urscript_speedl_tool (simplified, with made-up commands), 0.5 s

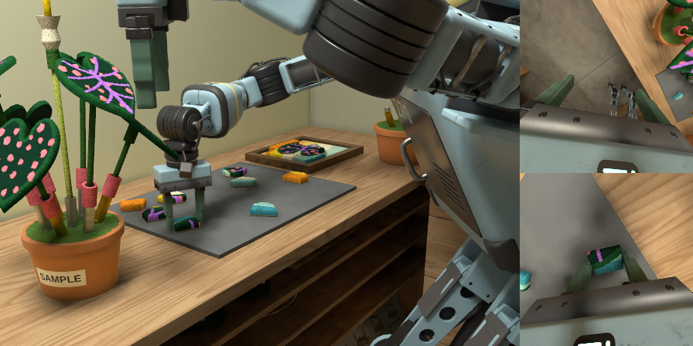R -166 442 1120, 0 100 -1, -90 -1 -45, 55. L -126 97 664, 1 100 1, -4 -1 100, 110. Base. Camera 470, 0 29 96, 100 2 0

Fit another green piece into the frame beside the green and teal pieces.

right: speedl(in_tool([0.000, 0.000, -0.039, 0.00, 0.00, 0.00]), a=5)
right: rq_move(133)
left: speedl(in_tool([0.000, 0.000, 0.000, 0.00, 0.00, 0.00]), a=5)
left: rq_move(0)
set_base([0.000, 0.000, 0.000])
